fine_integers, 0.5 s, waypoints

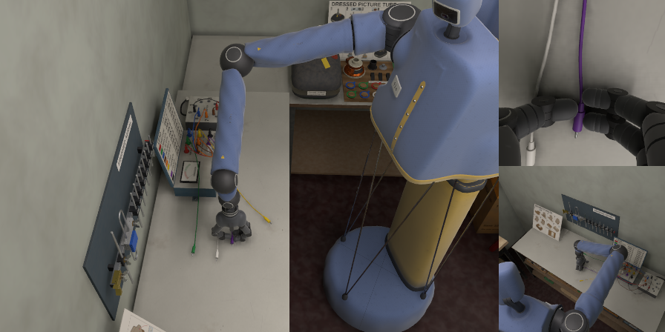R 738 12 802, 0 0 -100, -99 17 0, 4, tips 0 -16 158, 15 9 160, -15 12 160. Base. Camera 898 1048 2503, -14 -62 -77, -97 24 -2
73777,1229,80175,20260,-23979,-46,431,0,-1604,15811,1517,942,15978,-1517,1211,15967,0,0,0

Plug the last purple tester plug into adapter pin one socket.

73809,1227,79869,20249,-23975,-40,0,0,-1101,15567,1517,270,15785,-1517,943,15774,9,4,1
